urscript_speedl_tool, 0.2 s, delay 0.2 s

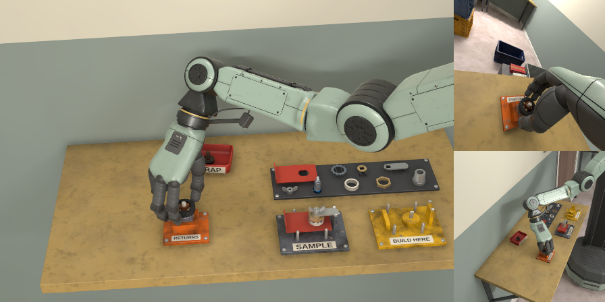R -130 1030 1094, 0 100 0, -60 0 -80, 51, tips 19 21 149, 31 91 150, 8 91 149, -14 48 79. Camera 1094, -3 63 77, 100 4 0

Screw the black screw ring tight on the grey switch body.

speedl(in_tool([-0.001, 0.000, 0.002, 0.00, 0.00, 0.04]), a=5)
rq_move(182)
set_thumb([-0.003, 0.035, 0.000])
set_index([0.000, -0.025, 0.000])
set_middle([0.000, -0.036, 0.000])
set_ring([0.000, 0.000, 0.000])
